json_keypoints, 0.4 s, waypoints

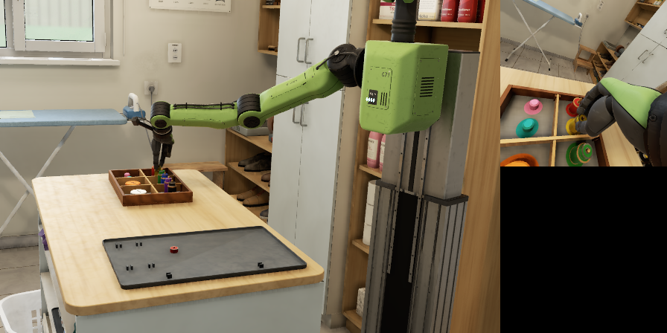R 396 -704 70, 7 -10 -99, -70 -71 2, 17, tips 14 29 124, 23 57 125, 6 63 125, -10 43 56. Base. Camera 1434 1067 574, -61 -75 -24, -78 62 5
{"arm": {"points": [388.1, -692.1, 189.3, 409.0, -690.6, 69.8, 383.3, -716.8, 70.6], "thumb": [14.3, 28.6, 124.3], "index": [23.4, 57.3, 125.1], "middle": [6.0, 63.3, 125.1], "ring": [-9.9, 43.2, 55.6]}, "base": [0.0, 0.0, 0.000]}

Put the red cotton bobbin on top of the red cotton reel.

{"arm": {"points": [430.6, -666.2, 228.9, 453.0, -651.9, 109.2, 425.0, -693.9, 109.6], "thumb": [14.8, 23.5, 124.3], "index": [23.5, 69.8, 125.2], "middle": [6.0, 70.4, 125.1], "ring": [-9.9, 41.1, 63.0]}, "base": [0.0, 0.0, -0.001]}
